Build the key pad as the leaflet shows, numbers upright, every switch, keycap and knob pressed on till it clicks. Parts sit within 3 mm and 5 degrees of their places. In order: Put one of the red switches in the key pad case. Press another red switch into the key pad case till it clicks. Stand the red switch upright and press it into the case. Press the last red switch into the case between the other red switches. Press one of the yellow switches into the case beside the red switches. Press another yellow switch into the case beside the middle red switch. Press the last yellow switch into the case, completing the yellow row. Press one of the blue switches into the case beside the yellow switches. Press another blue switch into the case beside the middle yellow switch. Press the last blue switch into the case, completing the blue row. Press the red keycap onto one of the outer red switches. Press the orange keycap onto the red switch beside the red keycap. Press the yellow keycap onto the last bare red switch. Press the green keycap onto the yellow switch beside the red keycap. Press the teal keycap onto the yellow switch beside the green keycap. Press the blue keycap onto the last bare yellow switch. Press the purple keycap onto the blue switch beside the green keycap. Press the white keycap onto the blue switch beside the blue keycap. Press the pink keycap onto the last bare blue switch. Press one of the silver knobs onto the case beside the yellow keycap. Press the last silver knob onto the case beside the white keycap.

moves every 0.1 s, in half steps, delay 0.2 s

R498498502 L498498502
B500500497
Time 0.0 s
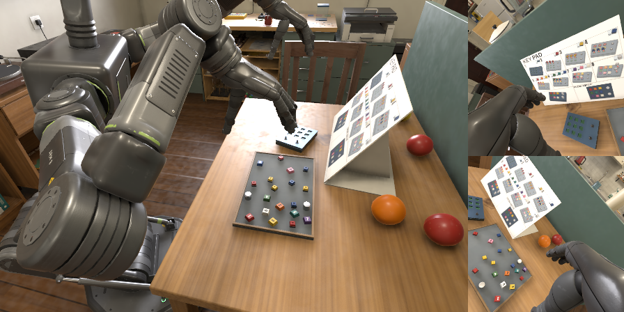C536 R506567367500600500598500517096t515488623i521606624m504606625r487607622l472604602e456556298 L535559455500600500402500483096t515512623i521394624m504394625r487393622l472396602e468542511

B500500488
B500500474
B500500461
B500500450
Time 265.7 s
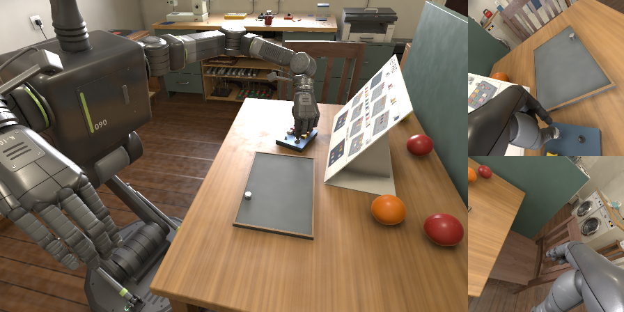C536 R446566308500600500587500451096t515488623i521606624m504606625r487607622l472604602e364556286 L543621443500600501500499600006t515468624i516439626m506456573r490459563l478460557e491563519

L411498380r500500502
L409500378l500501501e540494447
L409500380
L407502378498500500500
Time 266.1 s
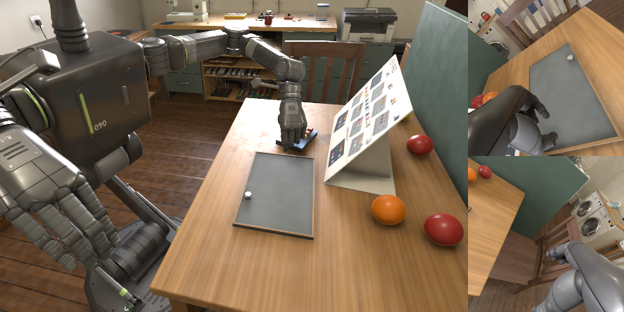C536 R445566308500600500587500451096t515488623i521606624m504606625r487607622l472604602e363556286 L527620421500600501500499600014t515474624i515433625m506456574r490459565l478460558e497563512

L409506380l501500501
L418514391e544504411
L431520407e536504413
L454530439498500500500e522512440
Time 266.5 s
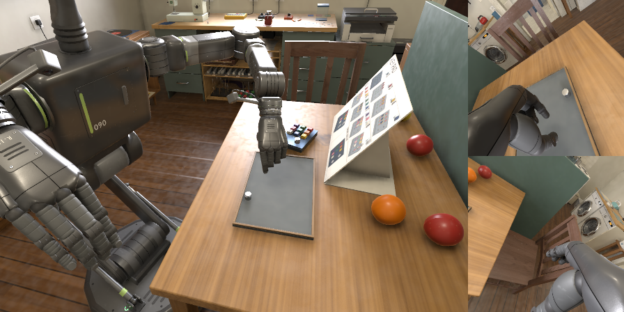C536 R445567308500600500587500451096t515488623i521606624m504606625r487607622l472604602e363556286 L510621398500600501501499600015t515474625i515433625m506456574r490459566l479461559e506563496

L474536470e512518465
L491526493
hold
hold
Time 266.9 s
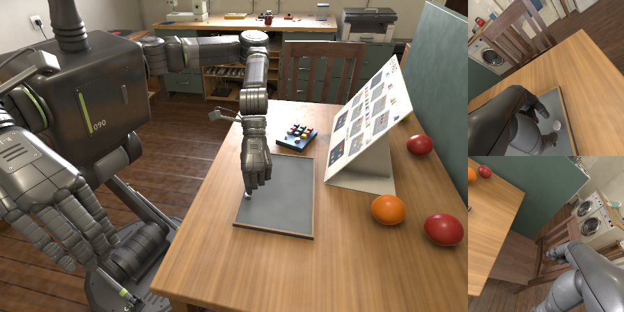C536 R445567307500600500587500451096t515488623i521606624m504606625r487607622l472604602e363556286 L502627387500600500501500600015t515474625i515433625m506456574r490459566l479461560e509565488

hold
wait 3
L500500504
hold
hold
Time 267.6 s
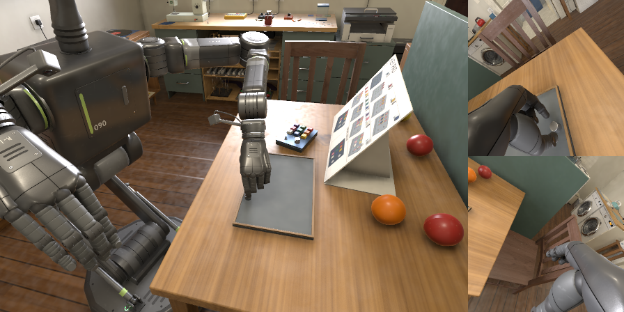C536 R445567307500600500587500451096t515488623i521606624m504606625r487607622l472604602e363556286 L502628387500600500501500600015t515474625i515433625m506456574r490459566l479461560e509565488

hold
L498504502
L498512502
L498518502
L498520500t500497500i500501500
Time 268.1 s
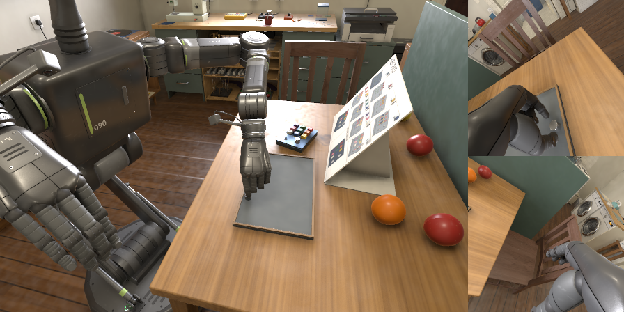C536 R445567307500600500587500451096t515488623i521606624m504606625r487607622l472604602e363556286 L502629387500600500501500600015t515474625i515433625m506456574r490459566l479461560e509566488

Lt500494500i500504500
hold
L500498502t500495500i500504500
Lt500495500i500504500
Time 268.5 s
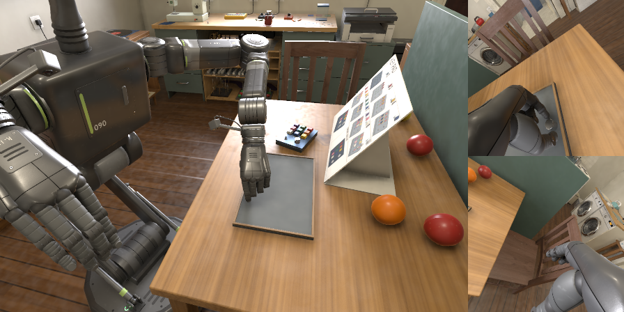C536 R445567307500600500587500451096t515488623i521606624m504606625r487607622l472604602e363556286 L502632387500600500501500600010t515470625i515435625m506456574r490459566l479461560e509567487

Lt500495500i500504500
Lt500498499i500502499
Lt500496498i500503498m500500497r500500498l500500498
Lt500494498i501506499r500500497
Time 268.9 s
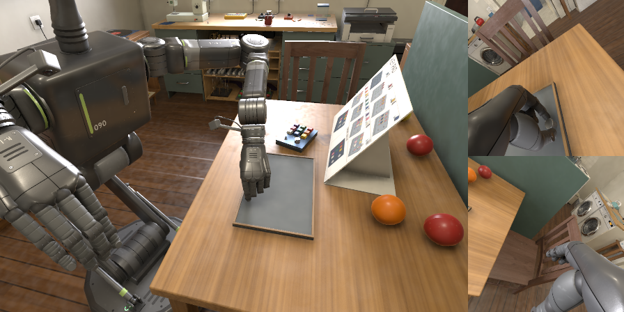C536 R445567307500600500587500451096t515488623i521606624m504606625r487607622l472604602e363556286 L502632387500600500501500600006t515467625i515437626m506456574r490459566l479461560e509567487

L498496502m500500497l500500497
L498490502m500500497r500500497
L500476502
L503462510m500500498r500499498l500499498
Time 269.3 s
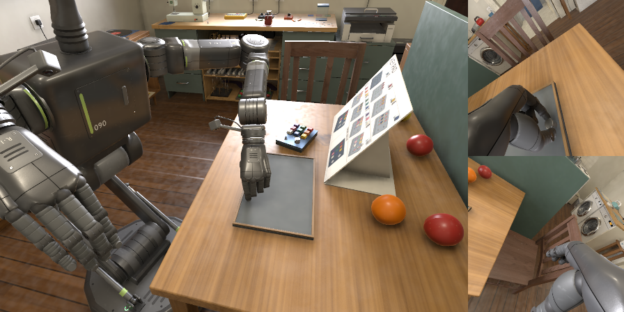C536 R445567307500600500587500451096t515488623i521606624m504606625r487607622l472604602e363556286 L502632387500600500501500600005t515466624i515438626m506456571r490460563l479460557e509567488

L517456535
L533456566
L551466599
L560476618e449486602
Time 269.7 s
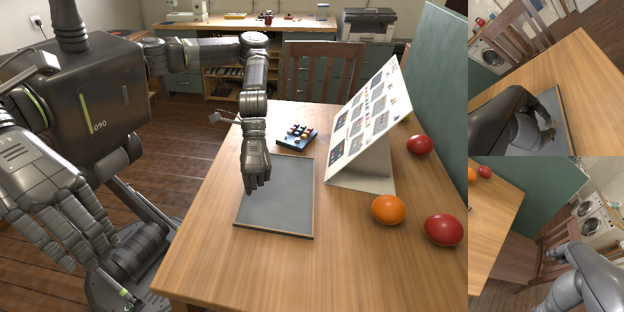C536 R445567307500600500587500451096t515488623i521606624m504606625r487607622l472604602e363556286 L504625391500600500501500600005t515467624i515438626m506456569r490459561l478459555e507564494

L565486628e441490600
L567492628e440494588
L567496630
L567498630
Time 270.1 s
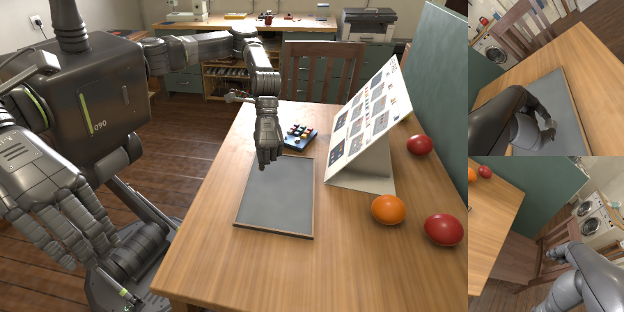C536 R445566308500600500587500451096t515488623i521606624m504606625r487607622l472604602e363556286 L515621412500600499500501600005t515467624i515438626m506456569r490459561l478459555e496562513

L565498628
L563498624
L558500616t502494499m500500499
L551502601
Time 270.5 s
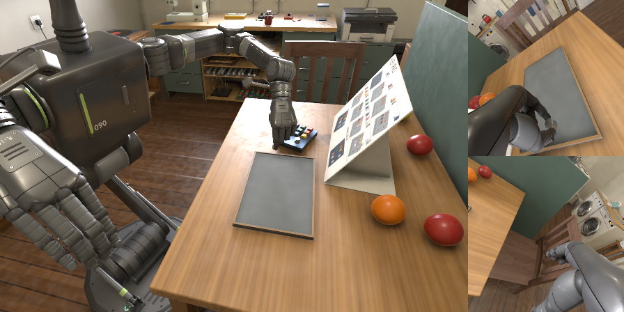C536 R445566308500600500587500451096t515488623i521606624m504606625r487607622l472604602e363556286 L528621437500600499500501600005t515467624i515438626m506456569r490459561l478459555e486563525

L535512568
L519520537
L507518514
hold
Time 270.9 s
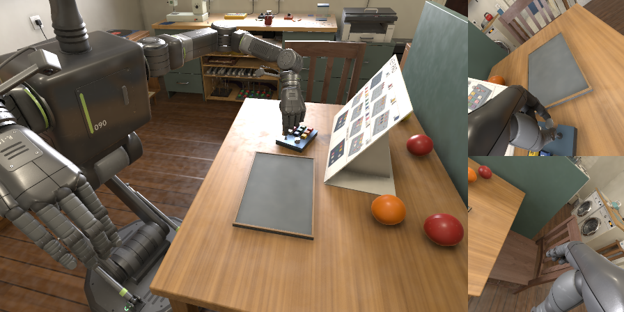C536 R445566308500600500587500451096t515488623i521606624m504606625r487607622l472604602e363556286 L537623454500600499501501600005t516467625i515438626m506456568r490459561l478459555e482563528

hold
hold
hold
hold
L498496498
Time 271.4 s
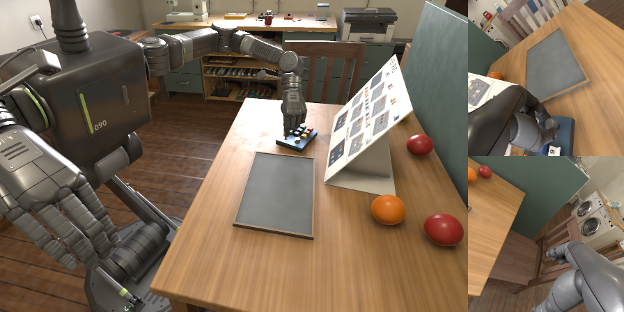C536 R446566308500600500587500451096t515488623i521606624m504606625r487607622l472604602e363556286 L537625455500600500501500600005t516467625i515438626m506456568r490459561l478459555e482563528

L498496496
hold
hold
hold
L500498502t500495498
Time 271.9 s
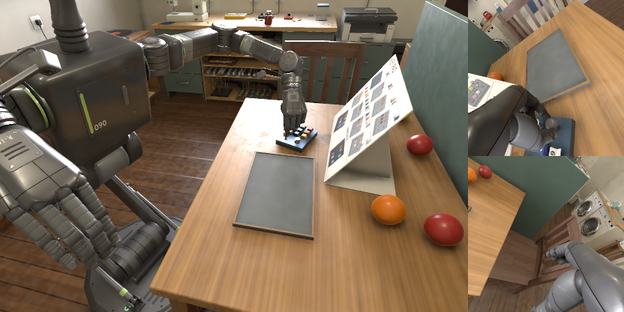C536 R446566308500600500587500451096t515488623i521606624m504606625r487607622l472604602e363556286 L537624454500600500501500600005t516467625i515438626m506456568r490459561l478459555e483563527

L500500504
L500502504
L498504502
L498506500
L498510500
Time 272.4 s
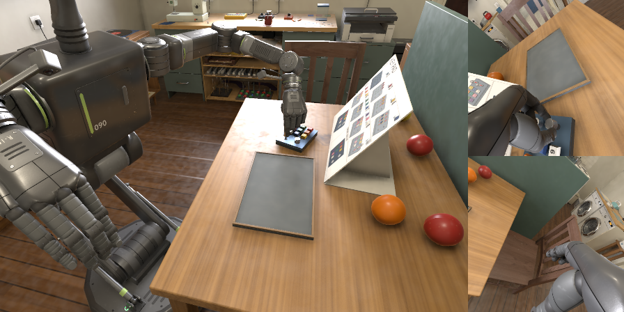C536 R446566308500600500587500451096t515488623i521606624m504606625r487607622l472604602e363556286 L537625455500600500501500600005t516467624i515438626m506456568r490459561l478459555e482563528

L500512500
L498510500
L498506500
hold
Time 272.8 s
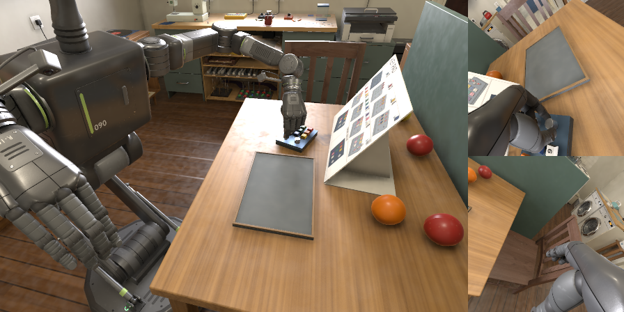C536 R446566308500600500587500451096t515488623i521606624m504606625r487607622l472604602e363556286 L537627455500600500500500600005t516467624i515438626m506456568r490459561l478459555e483563527

hold
hold
Lt500497499i500503499
Lt501500500i500501500
Lt500501500i500499500
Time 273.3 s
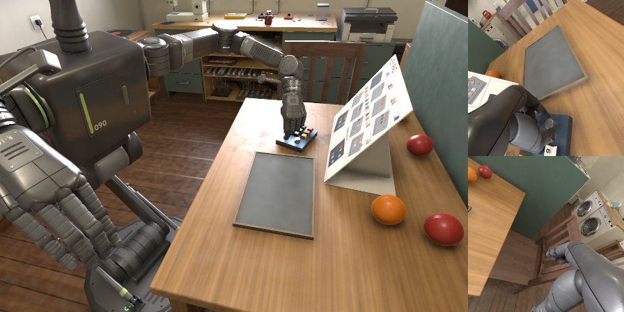C536 R446566308500600500587500451096t515488623i521606624m504606625r487607622l472604602e363556286 L537628455500600500501500600005t515467624i515438626m506456568r490459561l478459555e483563527

Lt500502500i500498500
Lt500502500i500497500
Lt500503500i500497500
Lm500500501r500500501l500500501
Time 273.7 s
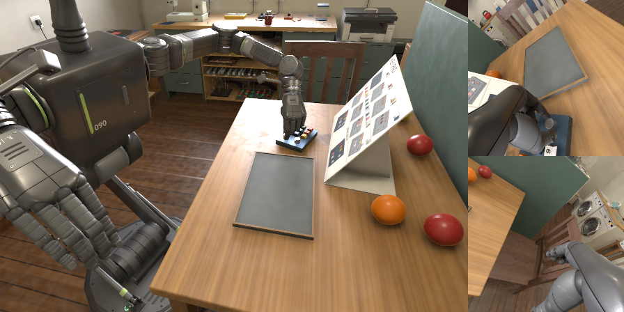C536 R446566308500600500587500451096t515488623i521606624m504606625r487607622l472604602e363556286 L537628455500600500501500600008t516469624i515436626m506456568r490459561l478459555e483563527

Lm500500502r500500502l500501502
Lr500501503l500502503
Li500501499m500500502r500501503l501501503
L498490498m500500502r500501503l500500502
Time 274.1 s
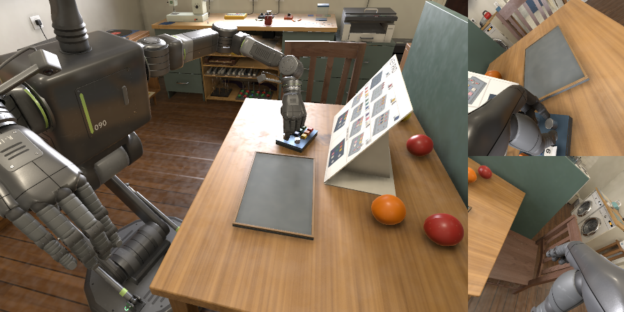C536 R446566308500600500587500451096t515488623i521606624m504606625r487607622l472604602e363556286 L537628455500600500501500600011t515471624i515434626m507456569r490459562l478460556e483563527

L498478498m500500502
L498472498t500495500i500504500m500500504l500500501
L498478498i500503500
L498488498i500504500
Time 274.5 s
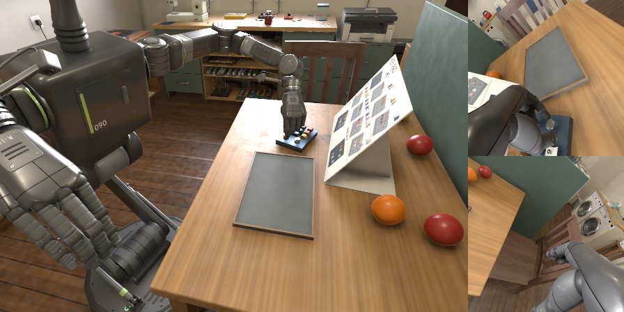C536 R446566308500600500587500451096t515488623i521606624m504606625r487607622l472604602e363556286 L537626455500600500501500600011t515471624i516435625m507456572r490460565l478461559e482563528

L498494498t499496500i500504500
Lt499496500i500504500
Lt499496500i500504500
Lt500495500i500504500
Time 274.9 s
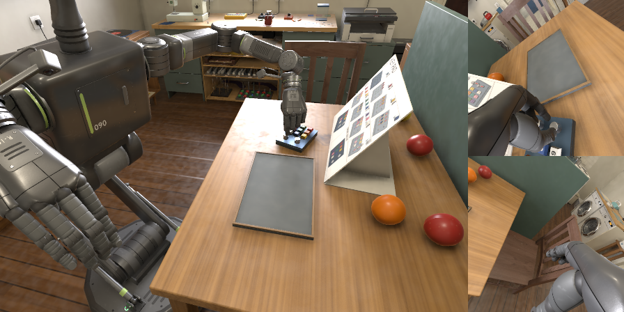C536 R446566308500600500587500451096t515488623i521606624m504606625r487607622l472604602e363556286 L537624454500600500501500600003t515465624i516440625m507456575r490460566l479461559e482563528

Lt500495500i500504500
Lt500495500i500505500
Lt500496500i500505500
Lt500499500
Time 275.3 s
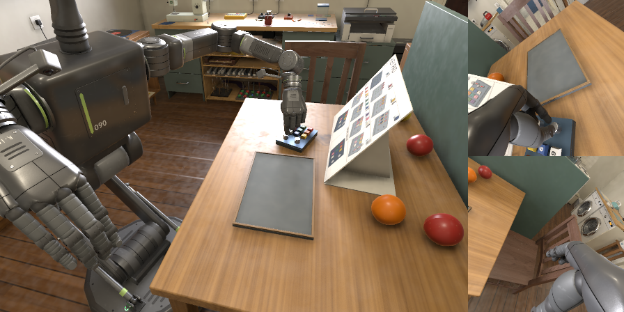C536 R446566308500600500587500451096t515488623i521606624m504606625r487607622l472604602e363556286 L537624454500600500501500600000t515460625i516444625m507456575r490460566l479461559e482563528

Lt501493498i501506498m500500499l500500499
L498502502t501490497i502509497m500500497r500500497l501500497
L498508504t501493498i501505498
L498516506m500500497r500500497
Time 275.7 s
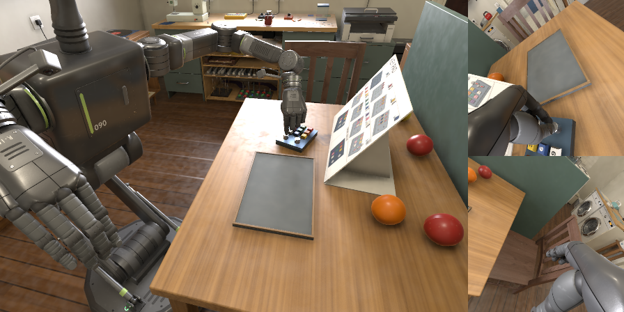C536 R446566308500600500587500451096t515488623i521606624m504606625r487607622l472604602e363556286 L537624454500600500501500600000t515458625i516447626m507456574r490460566l478461559e482563528

L500520504m500500497r500499498l500499498
L500524504502500500500m500500497
L500530506r499499498
L500528506504500502500
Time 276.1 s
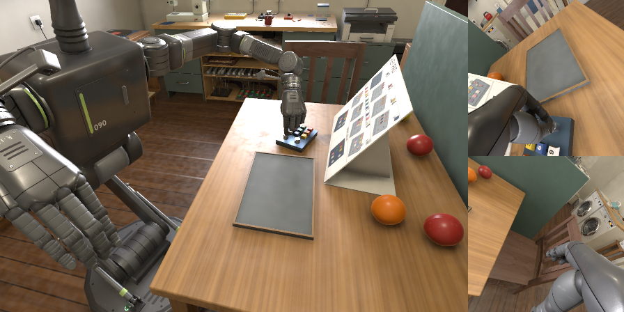C536 R445566308500600500587500451096t515488623i521606624m504606625r487607622l472604602e363556286 L537625455501600499500501600000t515458625i517447626m507456570r491460562l479460556e482563528

Lm500500499
hold
hold
hold
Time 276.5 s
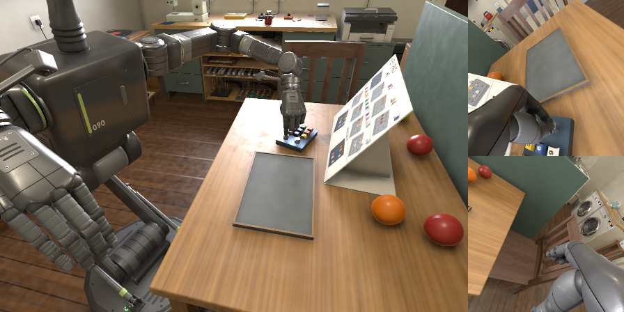C536 R445567307500600500587500451096t515488623i521606624m504606625r487607622l472604602e363556286 L537625455501600500500500600000t515458625i517447626m507456568r490459561l479460555e482563527

L501532508
L501534508
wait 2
L500510504i501504498
L500484502t501502500i500497500m500500501r500500501l500500501
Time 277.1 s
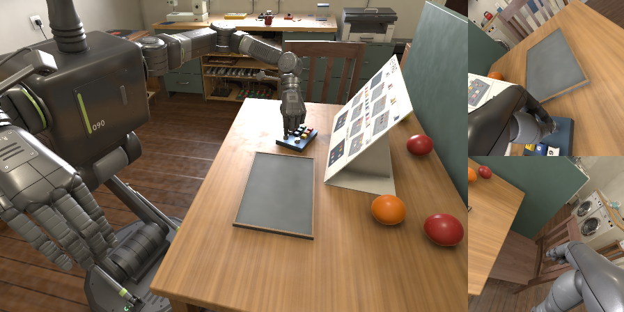C536 R445566307500600500587500451096t515488623i521606624m504606625r487607622l472604602e364556286 L537625455501600500500500600000t515458625i517447626m507456568r490459561l479460555e482563527

L500454500502498502500t500517501i499484501m500500504r500500502l500500502
L498422502500494500500t501522501i499478500m500500506r500500504l500500503
L491396515500484500500t500525499i499478499r500499503l500500502
L482384533500474498500i499487499r500500502l500500502
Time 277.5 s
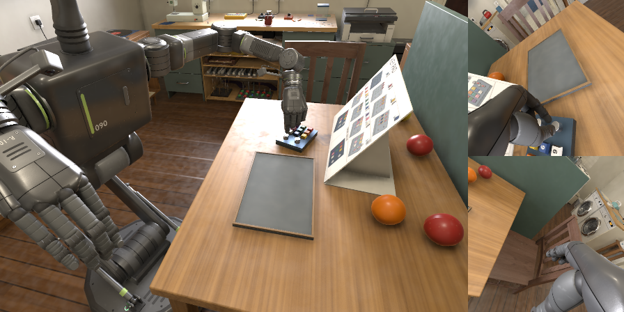C536 R446566308500600500587500451096t515488623i521606624m504606625r487607622l472604602e364556286 L537618455500600501499499600011t515470626i516433626m507456572r490459563l478460557e482562528

L471398568500468500500r500500502
L459428601498466500500e406500557
L454460616498468500500r500501501l501501501e394510556
L455482605498474500500
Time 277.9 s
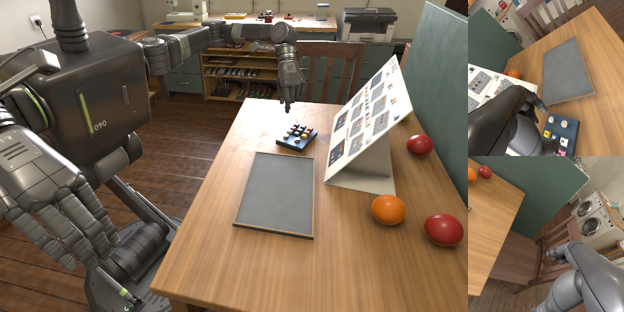C536 R445566308500600500587500451096t515488623i521606624m504606625r487607622l472604602e364556286 L532600466500600501480500598032t515486624i515421625m507456574r490459566l478460559e469560536

L465494579500480502500
L476500556500486502500
L488498527
hold
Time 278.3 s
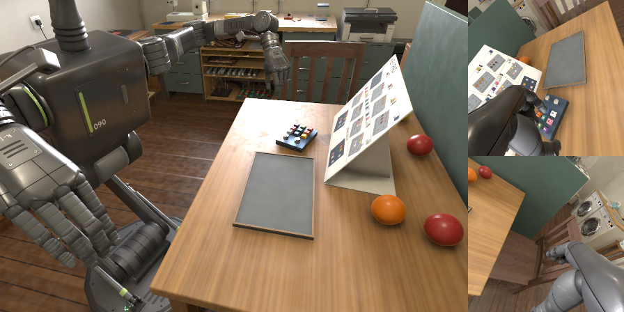C536 R445566308500600500587500451096t515488623i521606624m504606625r487607622l472604602e363556286 L525598483500600499466501594033t515486624i515421625m507456574r490460566l479461560e453563543

L500500500
hold
hold
hold
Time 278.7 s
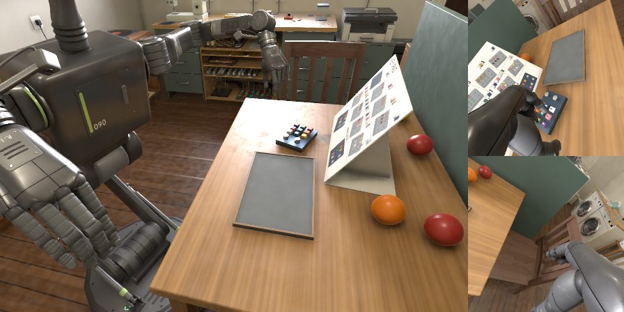C536 R445566308500600500587500451096t515488623i521606624m504606625r487607622l472604602e363556286 L525598485500600499465501594033t515486624i515421625m507456574r490460566l479461560e452563543

hold
hold
hold
hold
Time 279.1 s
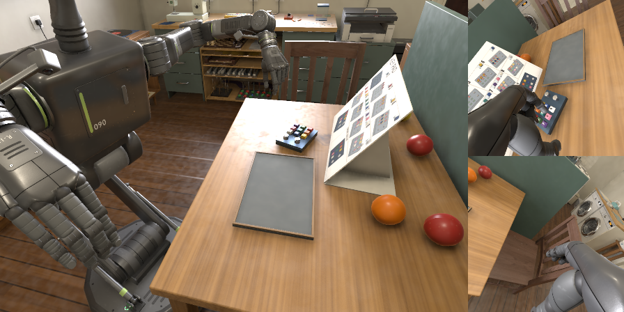C536 R445566308500600500587500451096t515488623i521606624m504606625r487607622l472604602e363556286 L525598485500600499465501594033t515486624i515421625m507456574r490460566l479461560e452563543

hold
hold
hold
hold
